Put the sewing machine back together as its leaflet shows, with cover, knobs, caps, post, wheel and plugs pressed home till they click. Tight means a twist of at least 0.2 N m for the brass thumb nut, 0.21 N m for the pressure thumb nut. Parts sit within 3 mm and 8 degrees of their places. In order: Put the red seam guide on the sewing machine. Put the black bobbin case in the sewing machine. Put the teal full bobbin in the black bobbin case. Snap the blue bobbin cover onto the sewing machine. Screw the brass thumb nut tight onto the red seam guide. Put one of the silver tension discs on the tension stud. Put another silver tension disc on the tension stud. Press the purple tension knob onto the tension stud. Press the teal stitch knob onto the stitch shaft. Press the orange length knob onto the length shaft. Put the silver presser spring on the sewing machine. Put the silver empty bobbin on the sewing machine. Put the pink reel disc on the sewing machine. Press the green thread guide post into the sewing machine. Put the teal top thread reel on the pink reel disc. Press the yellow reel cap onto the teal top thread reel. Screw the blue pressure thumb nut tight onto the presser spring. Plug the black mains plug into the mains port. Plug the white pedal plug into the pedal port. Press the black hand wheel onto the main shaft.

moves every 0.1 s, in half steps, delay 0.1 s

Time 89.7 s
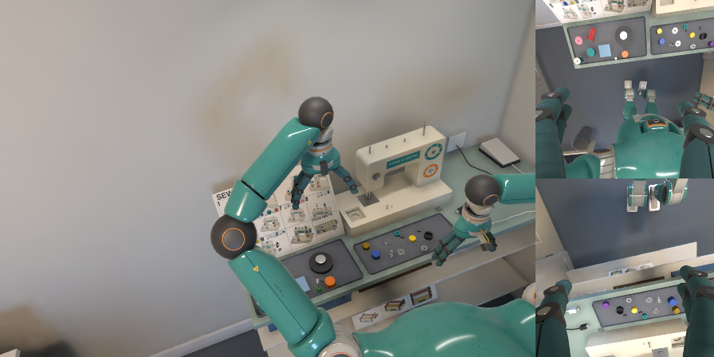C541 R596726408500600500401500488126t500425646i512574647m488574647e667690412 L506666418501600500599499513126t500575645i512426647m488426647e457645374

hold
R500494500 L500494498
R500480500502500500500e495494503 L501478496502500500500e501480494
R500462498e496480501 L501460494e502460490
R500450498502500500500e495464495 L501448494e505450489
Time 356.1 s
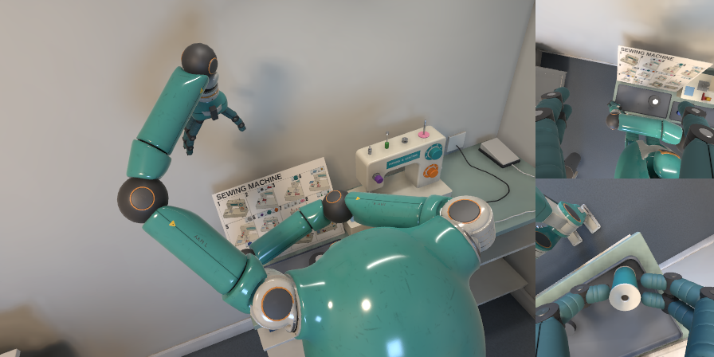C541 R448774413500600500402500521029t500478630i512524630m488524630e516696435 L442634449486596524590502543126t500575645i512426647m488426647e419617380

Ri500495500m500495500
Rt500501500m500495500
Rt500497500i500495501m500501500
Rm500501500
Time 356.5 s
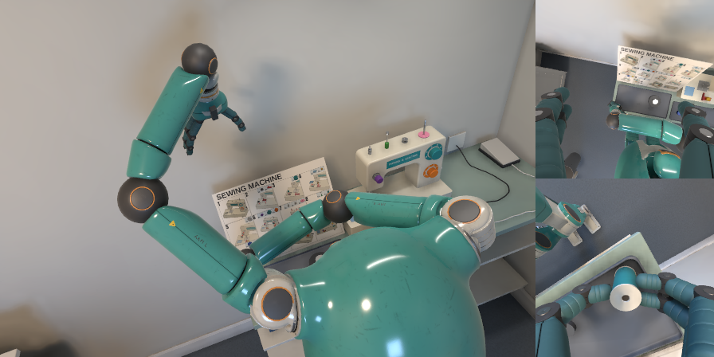C541 R448774413500600500402500521025t500478630i512519630m488520631e516696435 L442634449486596524590502543126t500575645i512426647m488426647e419617380

Rt500501499i500500499m500498499
Rt500505498i500499498m500496498
Rm500496499
Rt500503499
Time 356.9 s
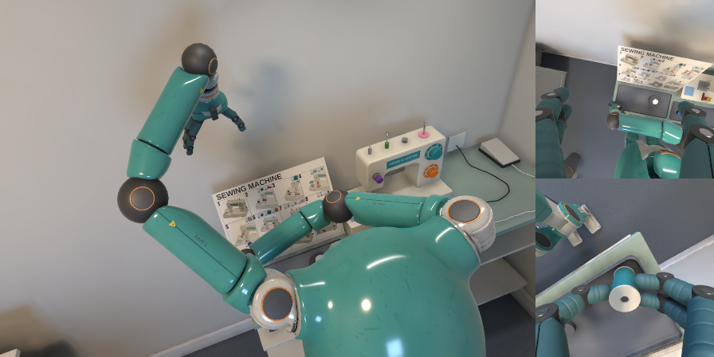C541 R448774413500600500402500521023t500478629i512518630m488520630e516696435 L442634449486596524590502543126t500575645i512426647m488426647e419617380

hold
Rt500503499m500496499
Rt500504498i500498499
R500498500t500505498i500497499m500495498
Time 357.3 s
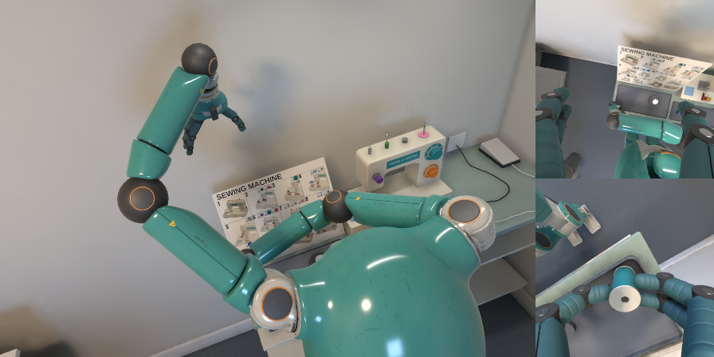C541 R448774413500600500402500521023t500478629i512518630m488519631e516696435 L442634449486596524590502543126t500575645i512426647m488426647e419617380

R500492500i500496499
R505482505
R520464519t500505498m500494498e516470535
R539446536
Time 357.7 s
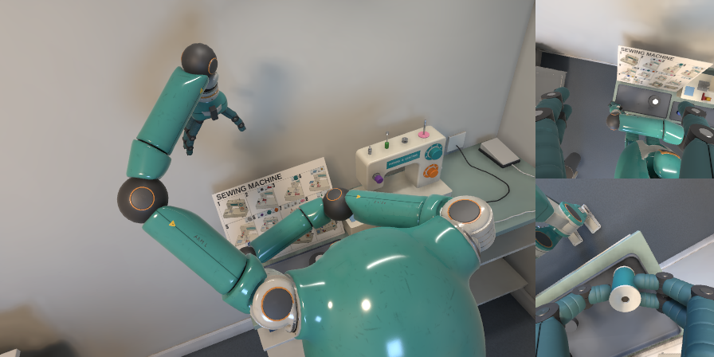C541 R449772413500600500402500521023t500478629i512517630m488519630e517695436 L442634449486596524590502543126t500575645i512426647m488426647e419617380

R557434553
R571428564t500506498
R580424570i500496498m500494497
R582422571e584444569
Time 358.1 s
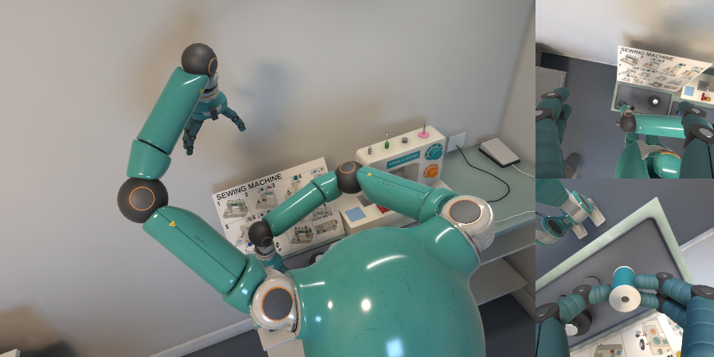C541 R465755427499600500402499521022t500478629i512517630m488519630e532683456 L442634449486596524590502543126t500575645i512426647m488426647e419617380

R579424572
R578426570
R576426569
R573430567
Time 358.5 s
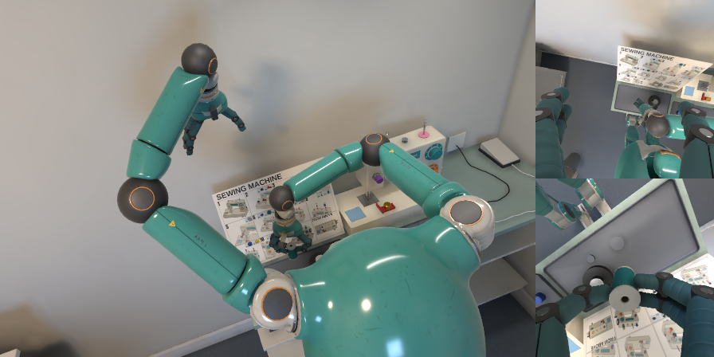C541 R480740440499600500402499521022t500478629i512517630m488519630e547674465 L442634449486596524590502543126t500575645i512426647m488426647e419617380

R556448550
R536466531
R517482516
R506492508
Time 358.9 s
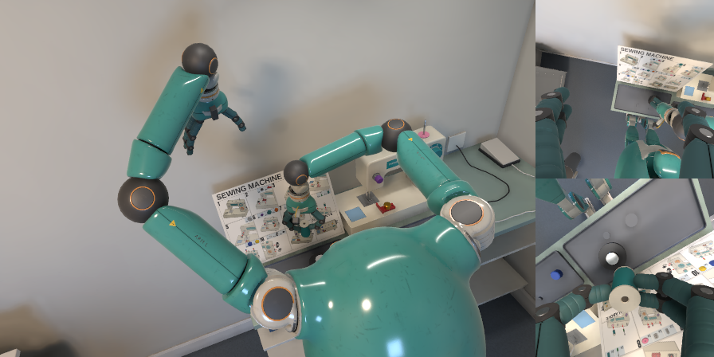C541 R491730450499600500402499521022t500478629i512517630m488519630e562668470 L442634449486596524590502543126t500575645i512426647m488426647e419617380

hold
hold
hold
R500500500 B500499500
B500496500
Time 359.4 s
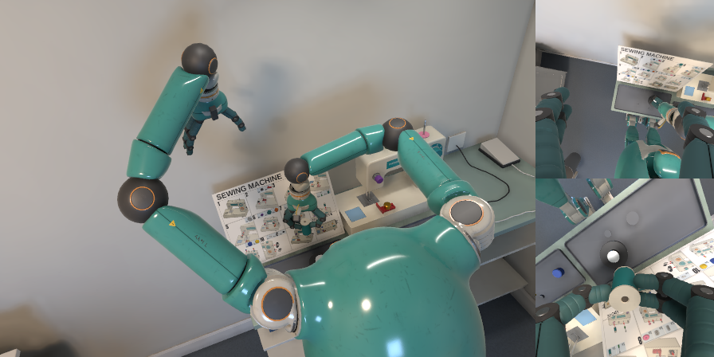C541 R491729450500600500402500521022t500478629i512517630m488519630e563667470 L442634449486596524590502543126t500575645i512426647m488426647e419617380

B500492500
B500488500
B500484500
B500481500
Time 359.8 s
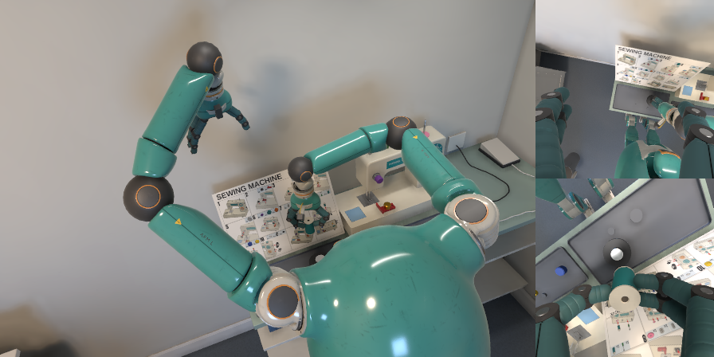C541 R495729452500600500402500521022t500478629i512517630m488519630e566667471 L446634450486596524590502543126t500575645i512426647m488426647e422617381

B500477501
B501474501
B501471500
R502500500 B500469500
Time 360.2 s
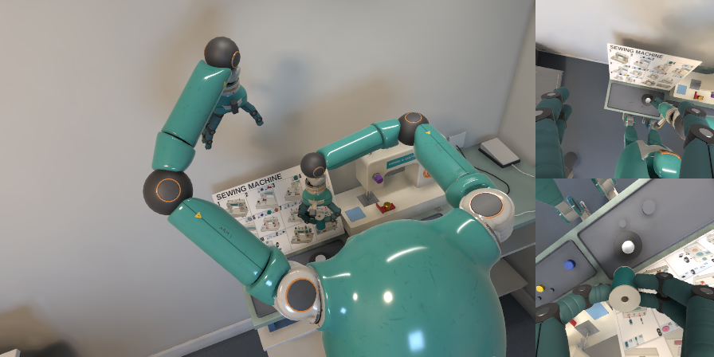C541 R506729455500600500402500521022t500478629i512517630m488519630e578667475 L457634454486596524590502543126t500575645i512426647m488426647e434617385

B500466501
B500464501
B501463500
B501462500
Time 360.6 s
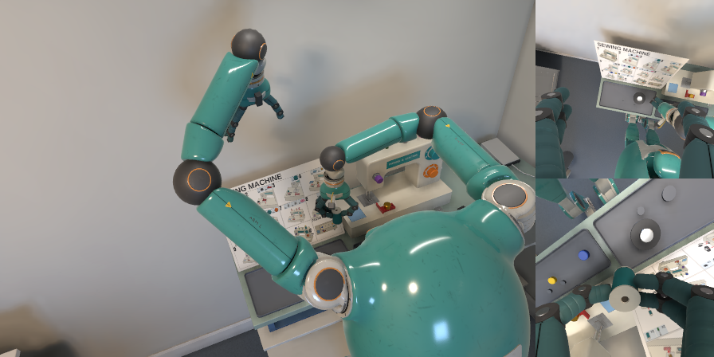C541 R519729459500600500402500521022t500478629i512517630m488519630e588667479 L470634458486596524590502543126t500575645i512426647m488426647e445617388

B500462501
B500462501
B500463500
B501463500
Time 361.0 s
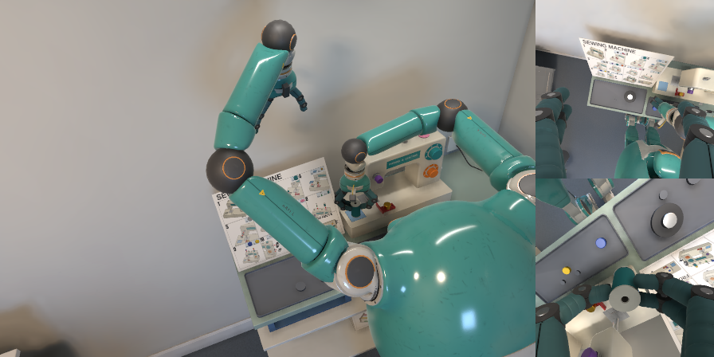C541 R534729464500600500402500521022t500478629i512517630m488519630e604667484 L485634463486596524590502544126t500575645i512426647m488426647e461617393

B501464501
B500466501
B500469500
B500471500
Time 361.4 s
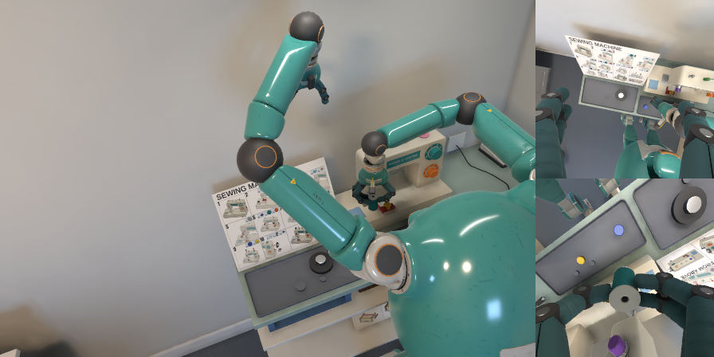C541 R550729470500600500402500520022t500478629i512517630m488519630e622667490 L502634468486596524590502544126t500575645i512426647m488426647e479617399

B500474500
B501477501
B501480501
B500484500
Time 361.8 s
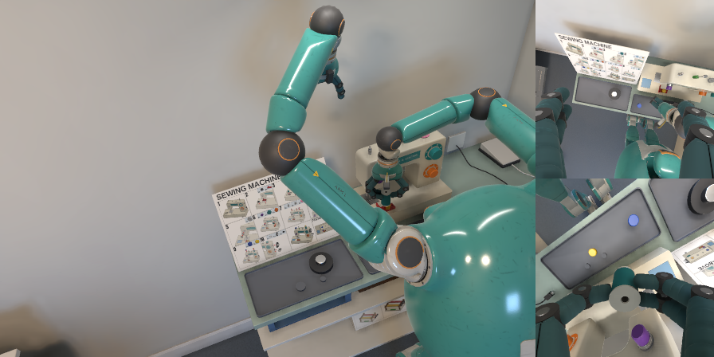C541 R560729473500600500402500520022t500478629i512517630m488519630e631667493 L511634471486596524590502544126t500575645i512426647m488426647e488617402

B500488500
B500492500
B500496500
hold
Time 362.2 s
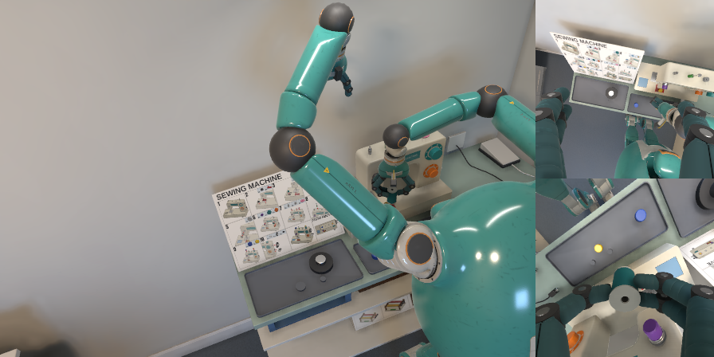C541 R564729474500600500402500520022t500478629i512517630m488519630e635667494 L515634472486596524590502544126t500575645i512426647m488426647e492617403

Rt500507497i500496499m500493497
hold
hold
R501498502
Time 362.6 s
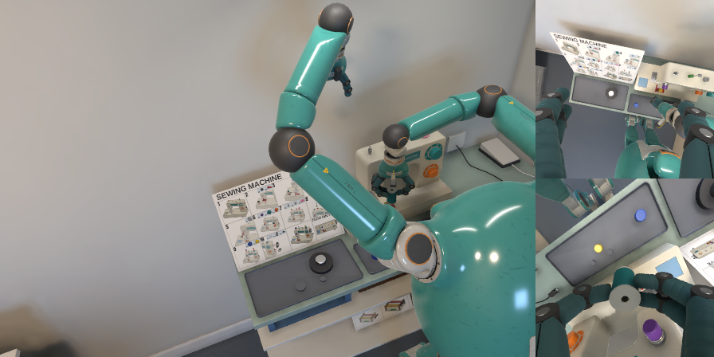C541 R563729474500600500402500520022t500479629i512517630m488519630e635667494 L514634472486596524590502544126t500575645i512426647m488426647e492617403

R507484512500496500500
R514466526500492500500
R526440545500488500500
R538420563500484500500
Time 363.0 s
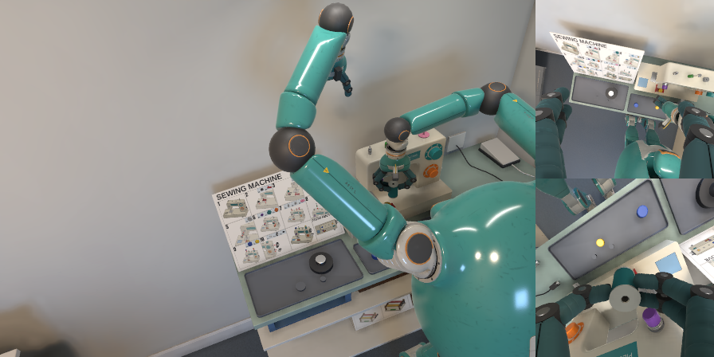C541 R566724478500600500401500516022t500479629i512517630m488519630e637666495 L514634472486596524590502544126t500575645i512426647m488426647e492617403

R542410570500480500500
R542410570500480500500
R541408570500480498500
R542408572500480498500
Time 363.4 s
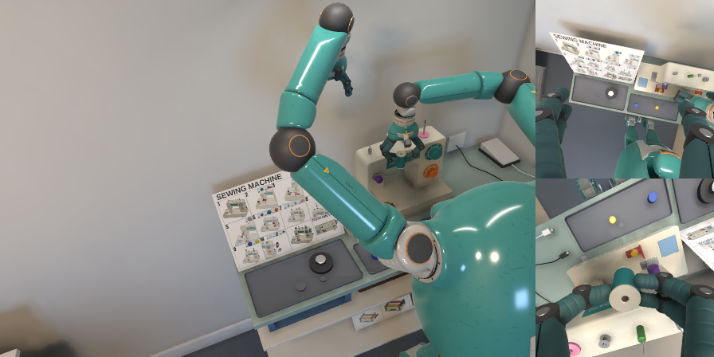C541 R576702495499600500400499500022t500479629i512517630m488519630e650656495 L515634472486596524590502544126t500575645i512426647m488426647e492617403

R545420575500480498500e531466491
R550440580500480500500e527470492
R554466590500480500500e529474493
R560486599500480498500e526488496
